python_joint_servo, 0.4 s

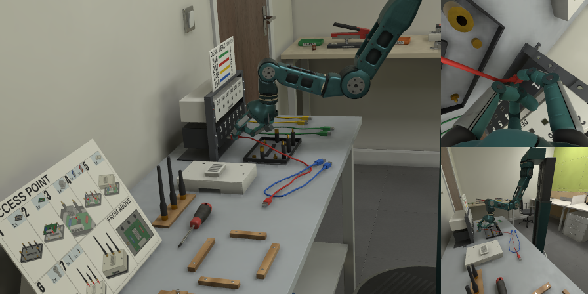R joints -41 25 85 0 -106 12, 504 341 865, 60 35 -72, 64 34 69, 23, tips 0 29 106, 13 7 149, -13 7 149. Torso joints 684. Base. Camera -857 1804 1556, 66 -67 -34, -73 -68 -8
arm.servo_j([-0.710, 0.443, 1.475, 0.007, -1.848, 0.205])
arm.gripper.move(0.023)
arm.move_thumb(0.000, 0.029, 0.106)
arm.move_index(0.013, 0.007, 0.149)
arm.move_middle(-0.013, 0.007, 0.149)
torso.move(0.684)
base.move(0.000, 0.000, 0.000)

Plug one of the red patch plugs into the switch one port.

arm.servo_j([-0.706, 0.485, 1.405, -0.009, -1.830, 0.186])
arm.gripper.move(0.008)
arm.move_index(-0.004, -0.002, 0.138)
arm.move_middle(0.004, -0.002, 0.138)
